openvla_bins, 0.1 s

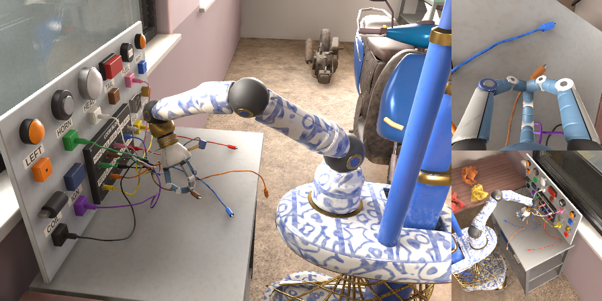R -107 121 1173, 38 92 13, -44 30 -84, 0, tips 0 -6 133, 5 3 132, -5 6 133. Base. Camera 742, 1 -86 -51

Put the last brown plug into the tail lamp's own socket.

128 133 131 128 128 129 0 128 126 130 130 129 130 126 130 131 128 128 128
